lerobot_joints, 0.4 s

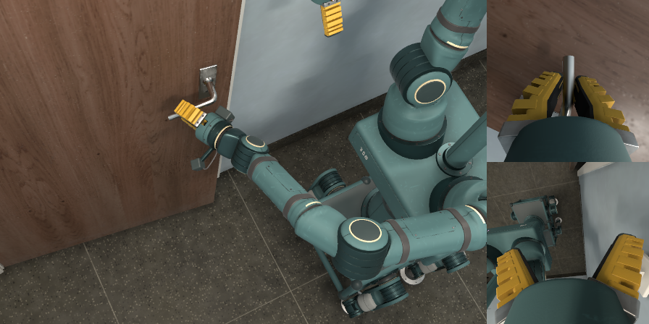R joints 15 -27 -1 119 -20 83 -14, 258 -359 1240, 0 0 -100, 0 -100 0, 87. L joints -10 79 42 86 -16 -20 54, 556 -363 998, 38 -89 -23, 31 -11 94, 13. Torso joints 115. Camera 840 235 2393, -23 -29 -93, -89 45 8
{"right_j1.pos": 15.0, "right_j2.pos": -26.9, "right_j3.pos": -0.7, "right_j4.pos": 119.1, "right_j5.pos": -19.7, "right_j6.pos": 82.7, "right_j7.pos": -14.0, "right_grip.pos": 100, "left_j1.pos": -9.8, "left_j2.pos": 79.0, "left_j3.pos": 41.8, "left_j4.pos": 85.9, "left_j5.pos": -16.4, "left_j6.pos": -20.3, "left_j7.pos": 53.8, "left_grip.pos": 15, "t1.pos": 115.4}

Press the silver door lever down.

{"right_j1.pos": 15.0, "right_j2.pos": -26.9, "right_j3.pos": -0.7, "right_j4.pos": 119.2, "right_j5.pos": -19.8, "right_j6.pos": 82.5, "right_j7.pos": -14.0, "right_grip.pos": 100, "left_j1.pos": 7.4, "left_j2.pos": 82.9, "left_j3.pos": 53.7, "left_j4.pos": 90.5, "left_j5.pos": -43.4, "left_j6.pos": -12.5, "left_j7.pos": 52.2, "left_grip.pos": 6, "t1.pos": 116.3}
